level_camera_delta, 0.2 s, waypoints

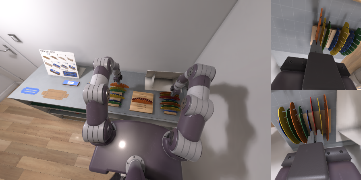R 360 759 439, 0 100 -1, 15 1 99, 10. L -170 742 568, -1 100 0, -15 0 -99, 1. Base. Camera 873, 0 84 55, 100 0 0

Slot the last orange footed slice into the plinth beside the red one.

R501500500500500500500 L543468488500500500499 B500500500
